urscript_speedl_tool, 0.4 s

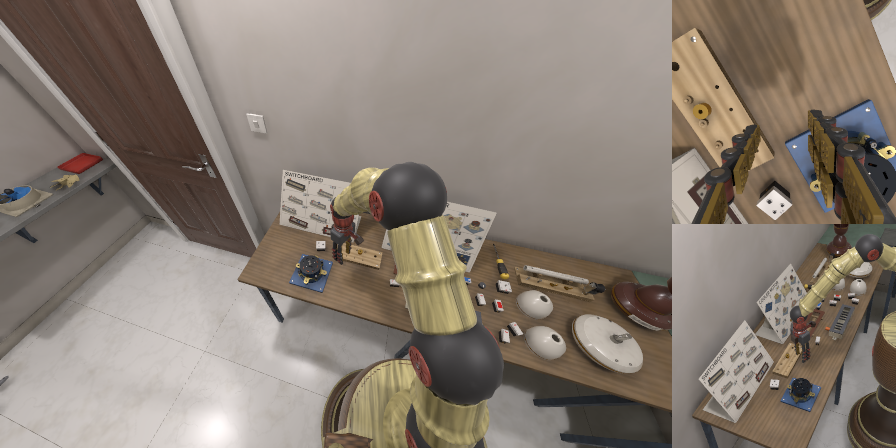R 33 813 512, 3 100 -4, -68 -1 -74, 48. Base. Camera 958, 0 77 64, 100 0 0

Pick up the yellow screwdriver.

speedl(in_tool([0.173, -0.154, 0.010, -0.10, 0.11, 1.26]), a=5)
rq_move(162)
set_base([0.000, 0.000, 0.000])
